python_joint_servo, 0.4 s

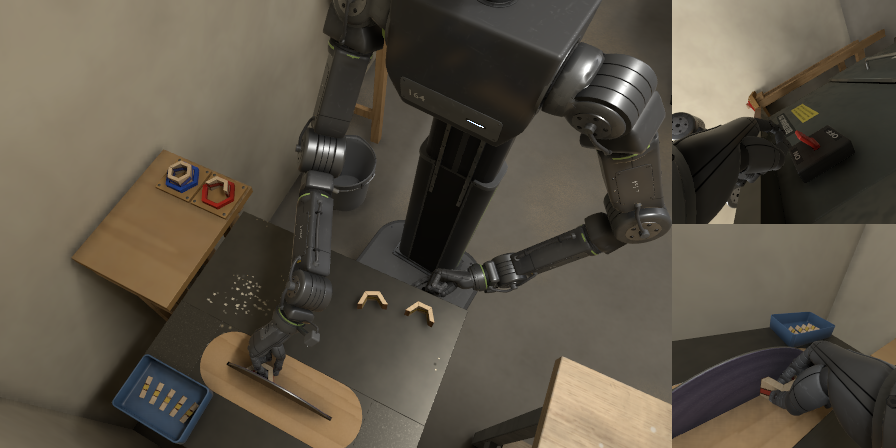R joints 27 3 -38 67 -22 -55 100, 622 -56 928, 38 33 -86, 72 -69 5, 0, tips 14 30 104, 15 46 105, 5 38 53, -9 36 47, -19 35 43. L joints -17 36 -51 79 19 37 -87, 271 122 820, 96 -14 -26, 14 99 0, 0, tips 28 -65 79, 24 -92 102, 4 -33 53, -8 -31 49, -19 -31 46. Torso joints 914. Base. Camera 691 181 1878, -39 -30 -87, -58 81 -2
right.servo_j([0.471, 0.044, -0.659, 1.161, -0.381, -0.969, 1.748])
right.gripper.move(0.000)
right.move_thumb(0.014, 0.030, 0.104)
right.move_index(0.015, 0.046, 0.105)
right.move_middle(0.005, 0.038, 0.053)
right.move_ring(-0.009, 0.036, 0.047)
right.move_little(-0.019, 0.035, 0.043)
left.servo_j([-0.298, 0.620, -0.897, 1.381, 0.333, 0.646, -1.513])
left.gripper.move(0.000)
left.move_thumb(0.028, -0.065, 0.079)
left.move_index(0.024, -0.092, 0.102)
left.move_middle(0.004, -0.033, 0.053)
left.move_ring(-0.008, -0.031, 0.049)
left.move_little(-0.019, -0.031, 0.046)
torso.move(0.914)
base.move(0.000, 0.000, 0.000)

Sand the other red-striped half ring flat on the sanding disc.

right.servo_j([0.475, 0.040, -0.660, 1.149, -0.382, -0.963, 1.751])
right.move_thumb(0.013, 0.043, 0.100)
right.move_index(0.016, 0.034, 0.101)
right.move_middle(0.005, 0.038, 0.054)
right.move_little(-0.018, 0.035, 0.043)
left.servo_j([-0.297, 0.620, -0.897, 1.381, 0.334, 0.645, -1.512])
left.move_thumb(0.028, -0.066, 0.079)
left.move_ring(-0.008, -0.032, 0.049)
left.move_little(-0.018, -0.031, 0.046)
